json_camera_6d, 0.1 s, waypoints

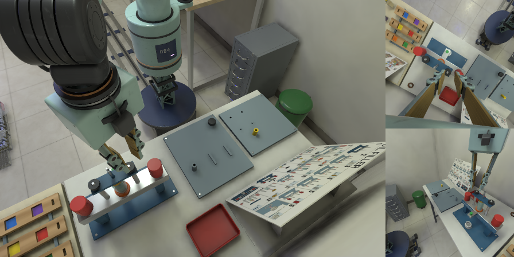R -155 70 539, 0 56 83, 59 -67 45, 34. Base. Camera 764, 0 -56 -83
{"arm": {"position": [-0.155, 0.070, 0.539], "rotation": [-0.806, -0.493, 0.327, 0.592, -0.669, 0.449], "gripper": 0.034}, "base": [0.000, 0.000, 0.000]}

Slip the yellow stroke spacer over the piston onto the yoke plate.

{"arm": {"position": [-0.095, 0.042, 0.562], "rotation": [-0.814, -0.486, 0.318, 0.580, -0.677, 0.452], "gripper": 0.034}, "base": [0.000, 0.000, 0.000]}
